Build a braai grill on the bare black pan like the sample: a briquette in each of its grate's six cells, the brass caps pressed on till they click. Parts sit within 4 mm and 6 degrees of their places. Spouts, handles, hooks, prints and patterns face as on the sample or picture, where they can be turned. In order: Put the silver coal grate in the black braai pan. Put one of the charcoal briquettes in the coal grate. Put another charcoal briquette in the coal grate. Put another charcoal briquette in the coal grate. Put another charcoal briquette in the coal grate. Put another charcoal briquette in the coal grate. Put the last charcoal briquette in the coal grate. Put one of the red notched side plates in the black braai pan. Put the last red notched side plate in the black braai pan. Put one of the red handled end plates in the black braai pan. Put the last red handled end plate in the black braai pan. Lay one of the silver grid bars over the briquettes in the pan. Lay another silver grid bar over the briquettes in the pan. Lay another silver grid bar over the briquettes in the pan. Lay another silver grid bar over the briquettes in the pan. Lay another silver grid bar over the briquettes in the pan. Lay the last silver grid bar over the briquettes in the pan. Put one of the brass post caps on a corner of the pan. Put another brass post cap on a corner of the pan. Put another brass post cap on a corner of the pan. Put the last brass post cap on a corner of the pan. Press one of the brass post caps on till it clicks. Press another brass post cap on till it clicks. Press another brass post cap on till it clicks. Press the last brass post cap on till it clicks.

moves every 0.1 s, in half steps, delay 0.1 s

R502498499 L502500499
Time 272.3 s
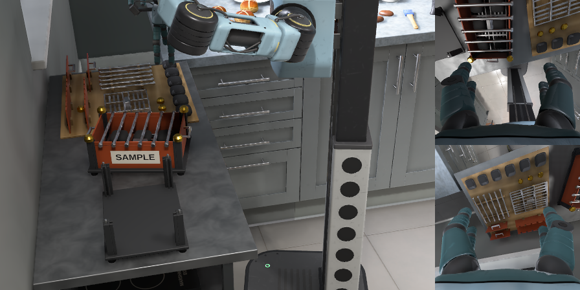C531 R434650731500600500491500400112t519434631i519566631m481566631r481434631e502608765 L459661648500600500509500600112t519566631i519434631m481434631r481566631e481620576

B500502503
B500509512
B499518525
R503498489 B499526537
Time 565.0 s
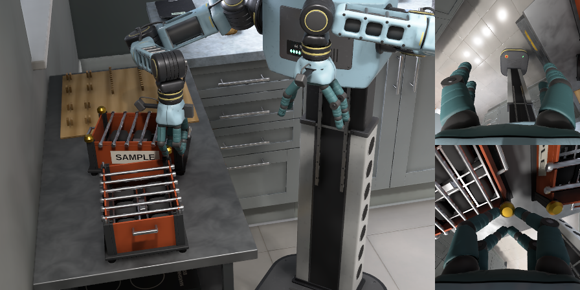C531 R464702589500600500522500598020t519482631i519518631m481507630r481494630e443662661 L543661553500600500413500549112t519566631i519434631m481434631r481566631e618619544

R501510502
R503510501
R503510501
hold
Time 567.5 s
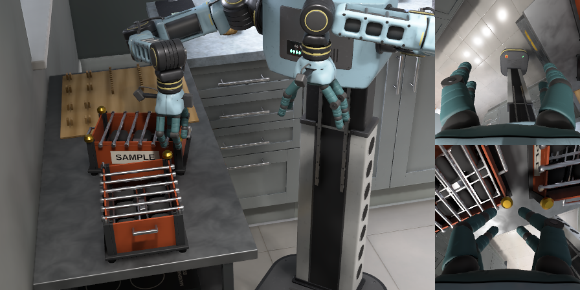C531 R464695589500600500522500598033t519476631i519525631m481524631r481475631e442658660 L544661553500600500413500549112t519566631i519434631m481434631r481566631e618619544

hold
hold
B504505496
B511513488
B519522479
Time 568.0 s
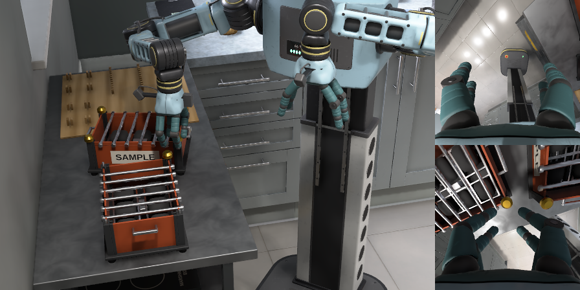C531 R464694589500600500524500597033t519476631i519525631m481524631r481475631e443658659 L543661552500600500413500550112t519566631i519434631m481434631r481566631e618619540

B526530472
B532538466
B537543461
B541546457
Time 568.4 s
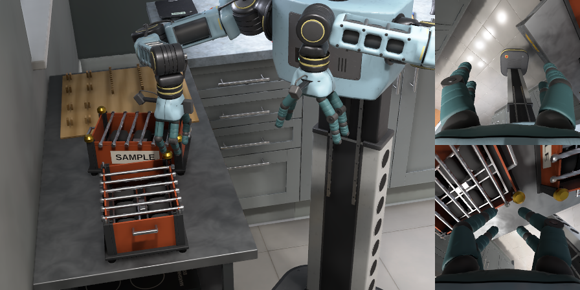C531 R465694579500600500533500594033t519476631i519525631m481524631r481475631e451658651 L540661534500600500419500558112t519566631i519434631m481434631r481566631e613619517

B543548455
B543549454
B541547456
R503498501 B538543459
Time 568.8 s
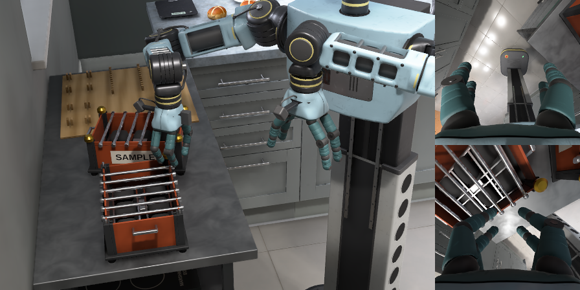C531 R464695567500600500546500589033t519476631i519525631m481524631r481475631e461658641 L532661512500600500428500569112t519566631i519434631m481434631r481566631e602619485

B533538464
B528532470
B521525478
B513516485
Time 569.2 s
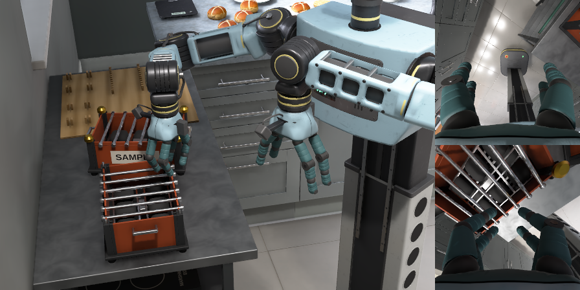C531 R463694559500600500553500585033t519476631i519525631m481524631r481475631e465658635 L526661499500600500434500575112t519566631i519434631m481434631r481566631e595619468

B506507493
hold
hold
hold
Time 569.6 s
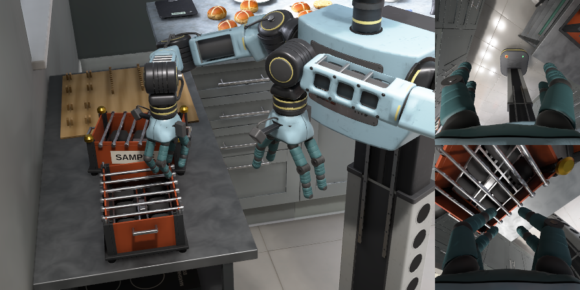C531 R463694559500600500555500584033t519476631i519525631m481524631r481475631e467658632 L525661497500600500435500576112t519566631i519434631m481434631r481566631e592619462

hold
hold
hold
hold
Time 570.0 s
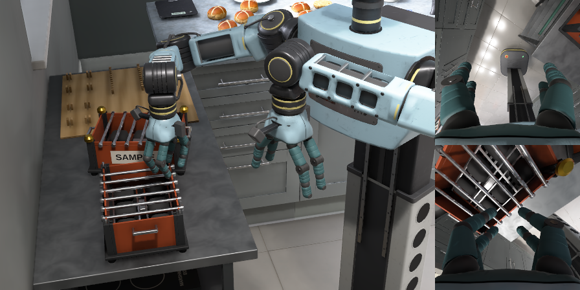C531 R462695558500600500555500584033t519476631i519525631m481524631r481475631e467658632 L524661497500600500435500576112t519566631i519434631m481434631r481566631e591619462

hold
hold
hold
hold
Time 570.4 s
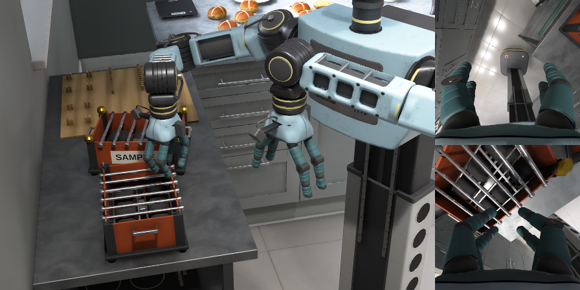C531 R462694558500600500555500584033t519476631i519525631m481524631r481475631e467658632 L525661497500600500435500576112t519566631i519434631m481434631r481566631e591619462

R501498520
R500498543
R497496578
R494494606
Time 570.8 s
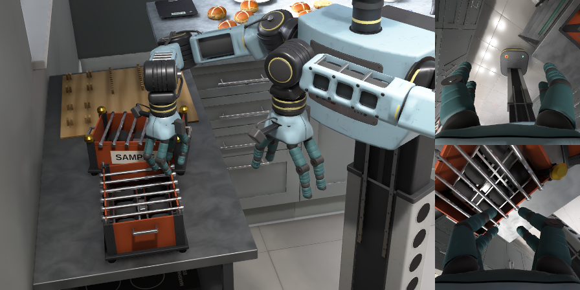C531 R462694562500600500555500584033t519476631i519525631m481524631r481475631e467657635 L524661497500600500435500576112t519566631i519434631m481434631r481566631e591619462

R493494627
R491494635
R492494639
R492494639
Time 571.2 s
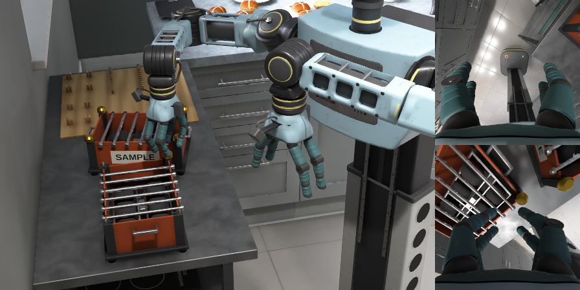C531 R460694582500600499555501584033t519476631i519525631m481524631r481475631e475648655 L524661497500600500435500576112t519566631i519434631m481434631r481566631e592619462

R492492639
R492492639e612396571
R493492640e612414553
R493494640
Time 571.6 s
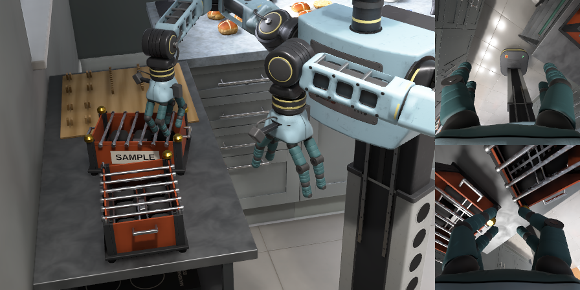C531 R458693605500600500555501584033t519476631i519525631m481524631r481475631e492629671 L524661497500600500435500576112t519566631i519434631m481434631r481566631e591619462

R492494639
R491494640
R492496639
R492498639
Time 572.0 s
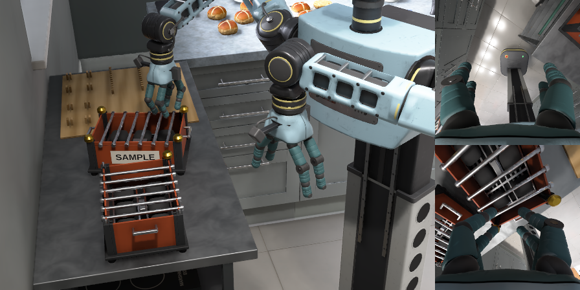C531 R456692629500600499555501584033t519476631i519525631m481524631r481475631e510618677 L524661497500600500435500576112t519566631i519434631m481434631r481566631e591619462

R492504639e560490507
R492510639e547500508
R492520639
R493530636
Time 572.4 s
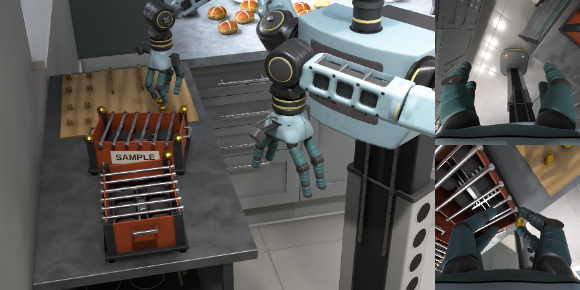C531 R455693652500600499555501584033t519476631i519525631m481524631r481475631e522615679 L524661497500600500435500576112t519566631i519434631m481434631r481566631e591619462

R493540632
R492548625
R494562611
R495574590
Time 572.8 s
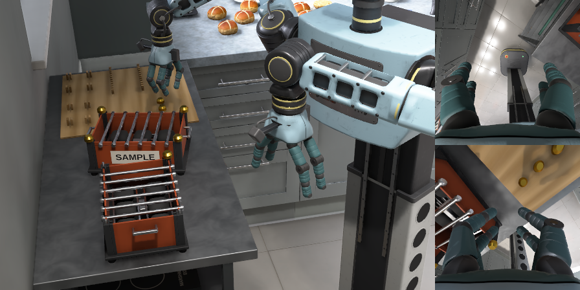C531 R453702676500600498555502583033t519476631i519525631m481524631r481475631e524618680 L524661497500600500435500576112t519566631i519434631m481434631r481566631e591619462

R497584564e470536507
R499586538e469536505
R500576518e472530503
R501558506
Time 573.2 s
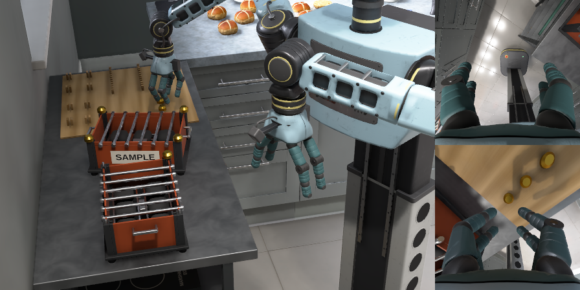C531 R452716685500600499555501583033t519476631i519525631m481524631r481475631e519624681 L524661497500600500435500576112t519566631i519434631m481434631r481566631e591620462

R502534499
hold
hold
hold
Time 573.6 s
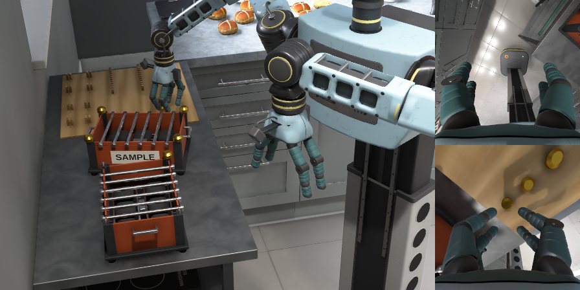C531 R452720685500600500555501583033t519476631i519525631m481524631r481475631e518625681 L524661497500600500435500576112t519566631i519434631m481434631r481566631e591619462

hold
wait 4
R502510499
R502524499
R502536499
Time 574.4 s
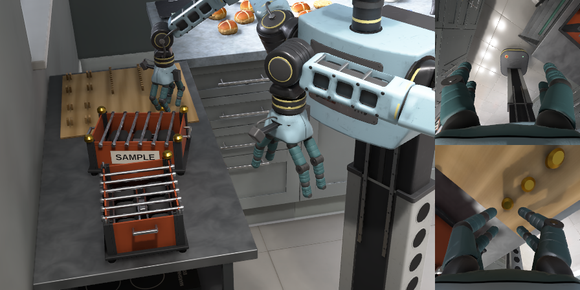C531 R452722685499600500555501583033t519476631i519525631m481524631r481475631e517625681 L524661497500600500435500576112t519566631i519434631m481434631r481566631e591619462

R504540498
R502538499502498499500
R504530498
R504520498
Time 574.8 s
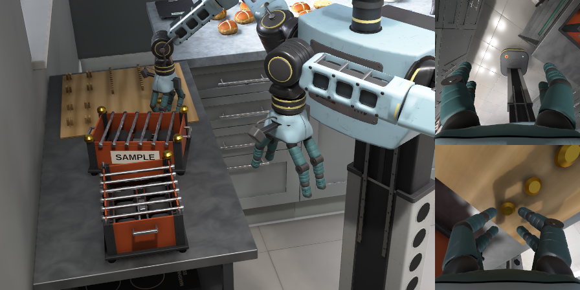C531 R452728684500600500555500584033t519476631i519525631m481524631r481475631e514627681 L524661497500600500435500576112t519566631i519434631m481434631r481566631e591619462

R504508500500500500500
R503502501
hold
hold
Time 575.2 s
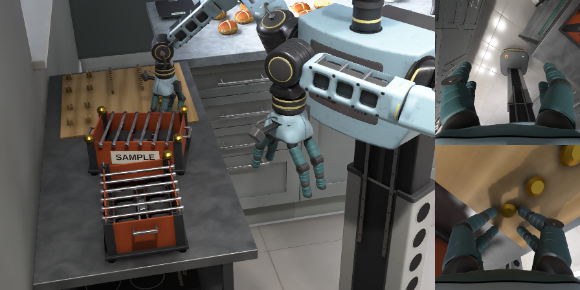C531 R452730684500600500554500584033t519476631i519525631m481524631r481475631e513628681 L525661497500600500435500576112t519566631i519434631m481434631r481566631e591619462

Rt500505500i500495500m500495500r500505500
hold
Rt500505500i500495500r500505500
Rt500505500i500495500m500495500r500505500
Rt500505500i500494500m500495500r500505500
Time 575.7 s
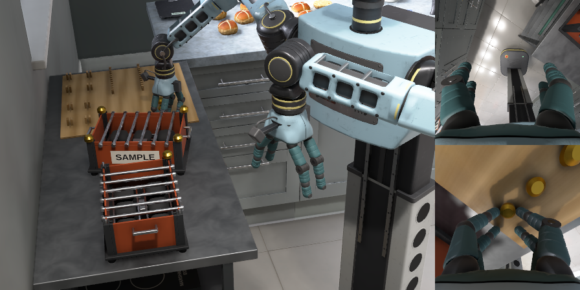C531 R452730684500600500555500584023t519481631i519521631m481519631r481479631e513628681 L524661497500600500435500576112t519566631i519434631m481434631r481566631e591619462

Rt500499500i500499500r500505500
Rt500499500m500495500r500505500
Rm500496500r500505500
Rm500496500r500505500
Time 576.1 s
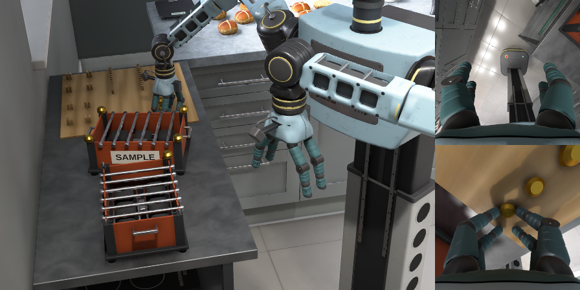C531 R452730685500600500555500584023t519481631i519520632m481515631r481484631e513628681 L524661497500600500435500576112t519566631i519434631m481434631r481566631e591619462

Rm500495500r500505500
Rr500505500
Rm500495500r500505500
Rm500495500r500505500
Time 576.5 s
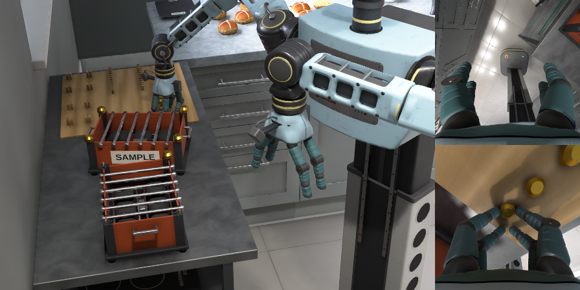C531 R452730684500600500555500584023t519481631i519520632m481509631r481490631e513628681 L524661497500600500435500576112t519566631i519434631m481434631r481566631e591619462

Rm500495500r500505500
Rt500502499i500496499m500499499r500502499
Rt500506498i500491497m500495497r500506497
R503498501i500490497m500494496r500507496
R502480499
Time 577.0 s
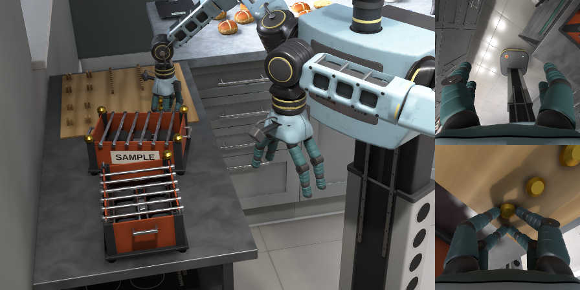C531 R452730685500600500555500584021t519482631i519519631m481506630r481493631e513628681 L524661497500600500435500576112t519566631i519434631m481434631r481566631e591619462

R502456499
R503424496i500493498m500496498r500505498e536478504
R505400493t500503499i500495498m500498499r500503499
R508388476m500497499
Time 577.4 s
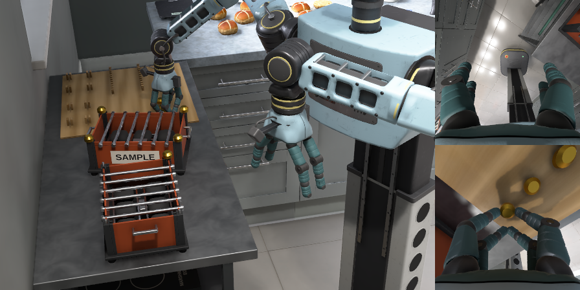C531 R452724684500600500554500584021t519482631i519519631m481506630r481494630e515626681 L524661497500600500435500576112t519566631i519434631m481434631r481566631e591619462

R509388455t500504499i500493498r500504498
R514400426i500492498m500495498r500505498
R517414401t500505499i500491498m500494498r500506498e528468493
R519428383e517476494
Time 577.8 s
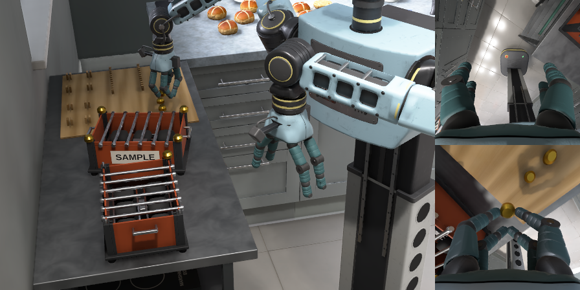C531 R453704676500600500554500584021t519482631i519519631m481506630r481494630e524618680 L524661497500600500435500576112t519566631i519434631m481434631r481566631e591619462

R520438373r500506497
R521448366
R522456363
R523466360
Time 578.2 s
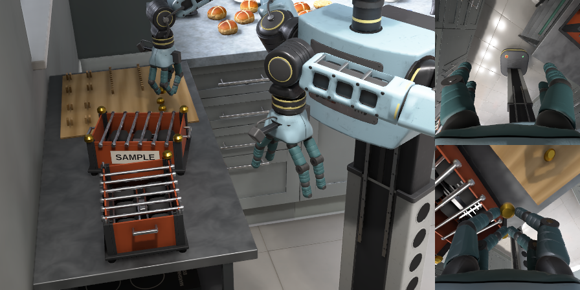C531 R455695658500600501554499584020t519482631i519519631m481506630r481494630e525615679 L524661497500600500435500576112t519566631i519434631m481434631r481566631e591619462

R524474358
R523486356e439514495
R525494355e421526491
R524502353e405538486
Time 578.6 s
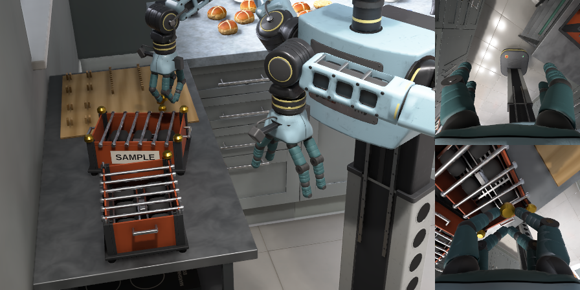C531 R459690632500600501554499584020t519482631i519519631m481506630r481494630e514616678 L524661497500600500435500576112t519566631i519434631m481434631r481566631e591619462

R525508355e392552477
R523510356
R522510354
R523510356496502502500
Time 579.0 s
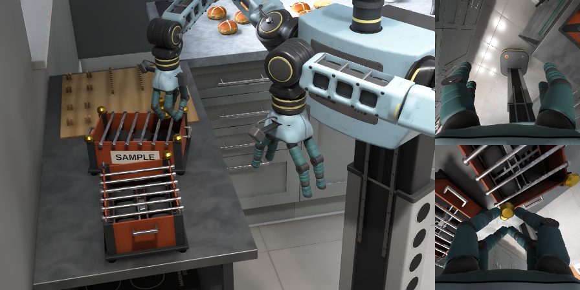C531 R462691611500600501554499584020t519482631i519519631m481506630r481494630e501622675 L524661497500600500435500576112t519566631i519434631m481434631r481566631e591619462

R525510355
R523510356i500493498m500495498r500505498
R525510355t500504499i500494498m500496499r500504499
R525510355m500497499r500503499
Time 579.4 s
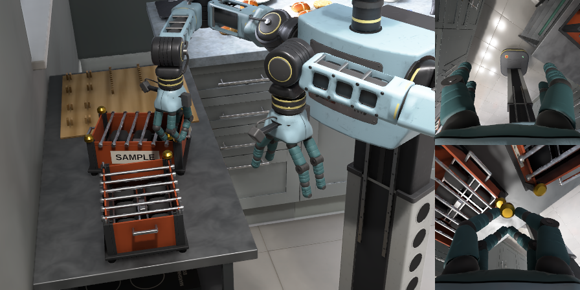C531 R465694584500600501555499584021t519482631i519519631m481506630r481494630e476647656 L524661497500600500435500576112t519566631i519434631m481434631r481566631e591619462

R525508355m500496498r500504498e438586348
R527508356i500493498m500495498r500505498e449544348
R526508357t500505498i500492497m500494497r500506497e459514355
R526510357t500506498i500491497r500507497e469494361
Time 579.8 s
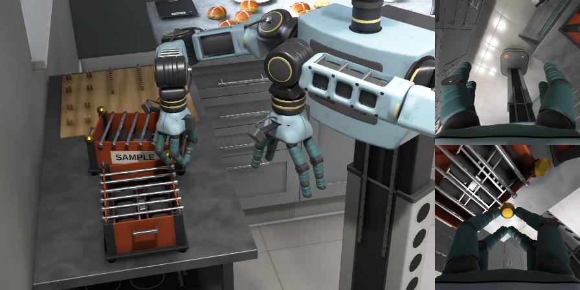C531 R469695560500600501555499583021t519482631i519519631m481506630r481493630e467659631 L524661497500600500435500576112t519566631i519434631m481434631r481566631e591619462

R523510360m500494497e483492361
R521510370
R519510387
R514518418
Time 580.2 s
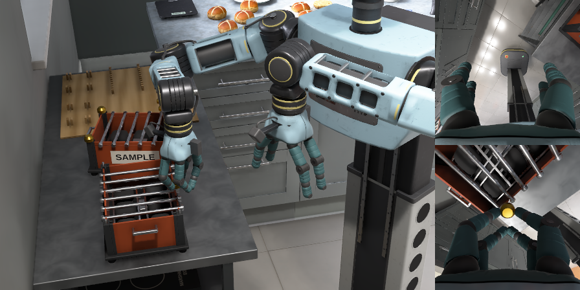C531 R472697537500600501555499584020t519482631i519519631m481506630r481494630e465658609 L525661497500600500435500576112t519566631i519434631m481434631r481566631e591619462

R508522451
R504520478
hold
Rt500504499i500493498m500496498r500504498
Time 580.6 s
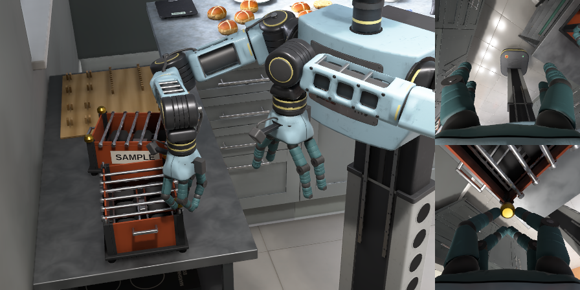C531 R474700529500600501555499584020t519482631i519519631m481506630r481494630e466659603 L525661497500600500435500576112t519566631i519434631m481434631r481566631e591619462

Rt500503499i500494498m500497499r500503499
hold
hold
hold
hold
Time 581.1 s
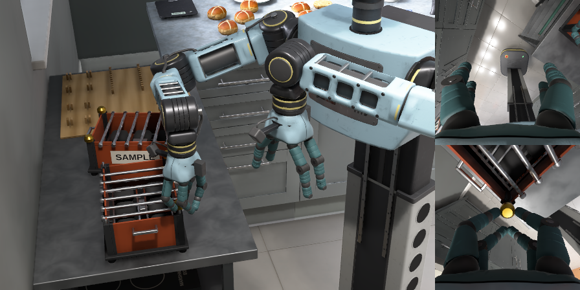C531 R474701529500600500555500584021t519482631i519519631m481506630r481493631e466659603 L525661497500600500435500576112t519566631i519434631m481434631r481566631e592619462

R502498504
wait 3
R500504504
R500510504
R500514504
R501514502
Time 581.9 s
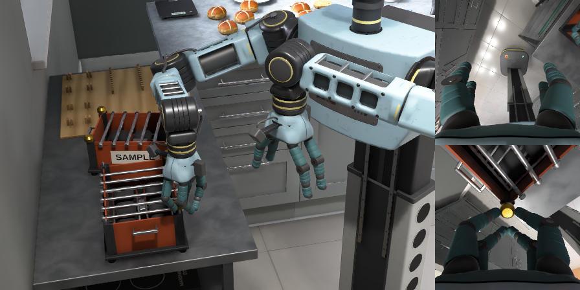C531 R473702529500600500555500584021t519482631i519519631m481506630r481493631e466660604 L525661497500600500435500576112t519566631i519434631m481434631r481566631e591619462

R501514502
R503512501
hold
hold
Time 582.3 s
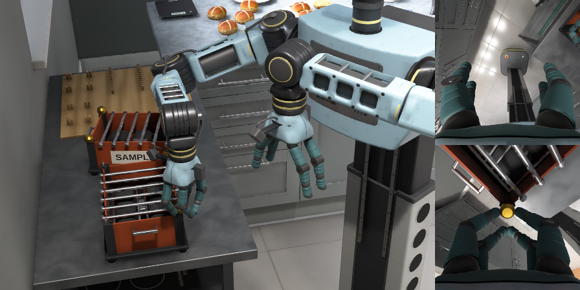C531 R473704529500600500555500584021t519482631i519519631m481506630r481493631e466660604 L525661497500600500435500576112t519566631i519434631m481434631r481566631e591619462

R501500502
hold
hold
Rt500502499i500497499m500498499r500502499
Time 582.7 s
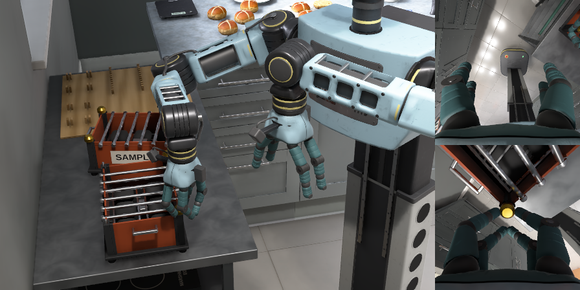C531 R473705529500600500555500584021t519482631i519519631m481506630r481493631e466660604 L525661497500600500435500576112t519566631i519434631m481434631r481566631e592619462

Rt500501500i500499500m500499500r500499500
Rt500498500i500502500m500502500r500498500
Rt500496500i500504500m500505500r500496500
Rt500491500i500509500m500515500r500486500
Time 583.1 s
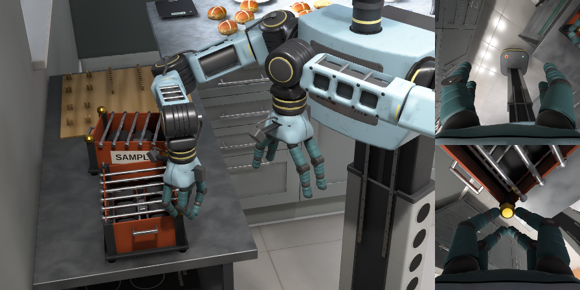C531 R473705529500600500555500584023t519481631i519520631m481507631r481492631e466660604 L525661497500600500435500576112t519566631i519434631m481434631r481566631e591619462

Ri500507500m500516500r500485500
Rt500498500i500502500
Rm500507500r500493500
R502490504
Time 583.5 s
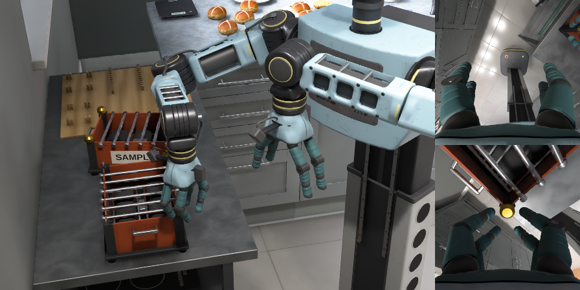C531 R473705529500600500555500584037t519473631i519527631m481521631r481479631e466660604 L525661497500600500435500576112t519566631i519434631m481434631r481566631e591619462

R503472505
R499460521
R496462545500502500500
R490470577500504500500
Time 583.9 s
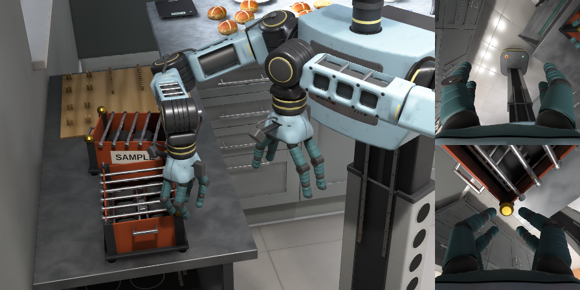C531 R473700531500600500555500584034t519475631i519525631m481524631r481476631e465659607 L525661497500600500435500576112t519566631i519434631m481434631r481566631e592619462

R486480608500508500500
R483486630502508499500
R481488642502510499500
R480488645502510499500
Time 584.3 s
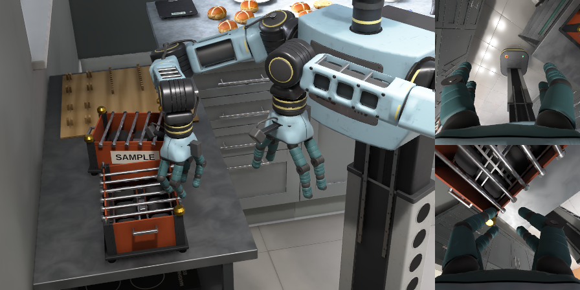C531 R470697548499600499558501581034t519475631i519525631m481524631r481476631e465656626 L525661497500600500435500576112t519566631i519434631m481434631r481566631e592619462

R481488647502510499500
R483490646502508499500
R483490646502508499500
R483488646502508499500
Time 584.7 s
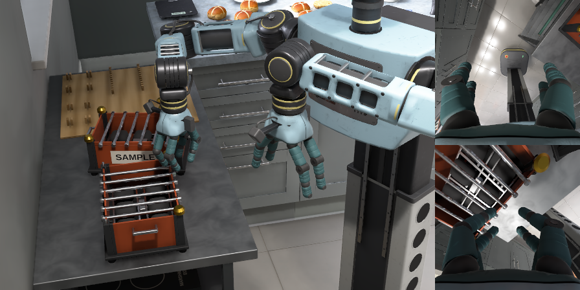C531 R467695572499600499562501578034t519475631i519525631m481524631r481476631e473648651 L524661497500600500435500576112t519566631i519434631m481434631r481566631e592619462

R482488644502510499500
R482488644502510499500
R482488644502510499500
R483488646502508499500e620426571
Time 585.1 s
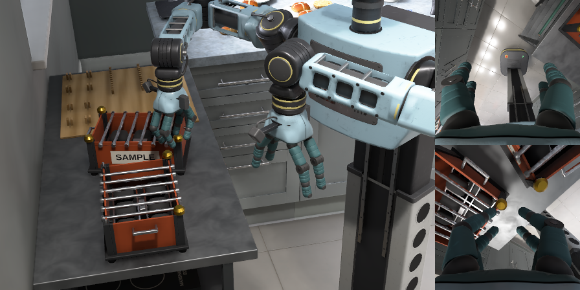C531 R463694596500600499567501575034t519475631i519525631m481524631r481476631e490633671 L524661497500600500435500576112t519566631i519434631m481434631r481566631e591619462

R482488644502508499500
R482488644502510499500
R482488644503510501500
R482490644503510501500
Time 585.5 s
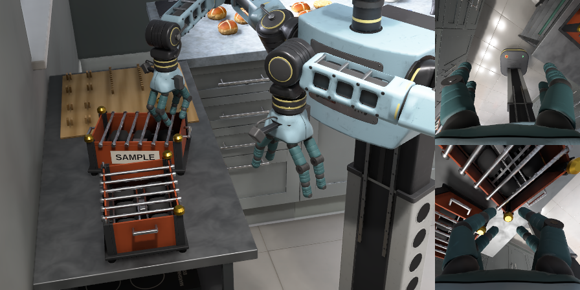C531 R459692620500600499570500571034t519475631i519525631m481524631r481476631e510623679 L524661497500600500435500576112t519566631i519434631m481434631r481566631e591619462

R482492644503510501500
R483500643503510501500e565488509
R483512643503510501500e551498508
R484526641502510499500
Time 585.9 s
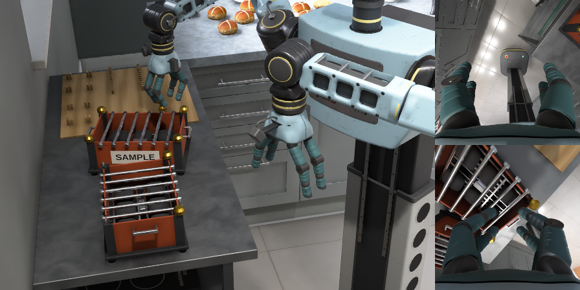C531 R456691644500600499574500567034t519475631i519525631m481524631r481476631e522620681 L524661497500600500435500576112t519566631i519434631m481434631r481566631e591619462

R482540637502510499500
R482552633503508501500
R484564627503508501500
R484572623503508501500e482526505
